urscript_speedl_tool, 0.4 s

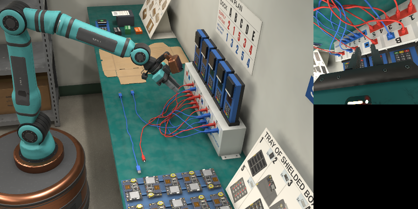R 119 943 1487, 73 67 -14, 19 0 98, 27. Base. Camera 1098, 2 57 82, 100 -3 0

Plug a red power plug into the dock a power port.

speedl(in_tool([0.042, -0.216, -0.023, 0.54, 0.00, 0.50]), a=5)
rq_move(194)
set_base([0.000, 0.000, 0.000])
